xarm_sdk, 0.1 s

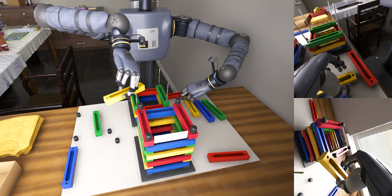R 593 -180 242, 19 -36 -91, 88 47 0, 22, tips 15 28 124, 23 65 125, 7 65 126, -10 42 56, -22 42 51. L 431 153 54, -41 0 -91, 0 100 0, 41, tips 15 -19 124, 24 -75 126, 6 -75 125, -10 -40 66, -21 -39 60. Base. Camera 1057 -193 564, -78 15 -61, 20 98 0
right.set_servo_cartesian([593.3, -180.2, 242.2, -180.0, 24.1, 118.0])
right.set_gripper_position(199)
right.move_thumb(15.1, 27.7, 124.2)
right.move_index(23.2, 65.4, 125.4)
right.move_middle(6.7, 64.8, 125.6)
right.move_ring(-9.8, 42.4, 55.9)
right.move_little(-21.9, 41.6, 50.6)
left.set_servo_cartesian([430.8, 153.2, 53.9, -179.9, -23.9, 179.9])
left.set_gripper_position(363)
left.move_thumb(14.8, -19.0, 124.2)
left.move_index(23.8, -74.9, 125.8)
left.move_middle(6.4, -75.1, 125.2)
left.move_ring(-9.9, -40.0, 65.8)
left.move_little(-21.4, -39.2, 59.7)
base.move(0.0, 0.0, 0.0)

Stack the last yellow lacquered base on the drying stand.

right.set_servo_cartesian([569.3, -143.9, 242.1, -180.0, 24.1, 108.5])
right.set_gripper_position(66)
right.move_thumb(16.5, 51.7, 116.2)
right.move_index(21.9, 54.8, 122.4)
right.move_middle(5.9, 50.9, 119.7)
right.move_ring(-9.9, 42.4, 55.9)
right.move_little(-21.6, 41.6, 50.6)
left.set_servo_cartesian([431.0, 153.3, 54.0, -179.9, -23.9, 179.9])
left.move_thumb(14.9, -18.9, 124.3)
left.move_index(23.8, -75.0, 125.7)
left.move_middle(6.4, -75.2, 125.2)
left.move_ring(-9.9, -40.1, 65.2)
left.move_little(-21.2, -39.2, 59.9)
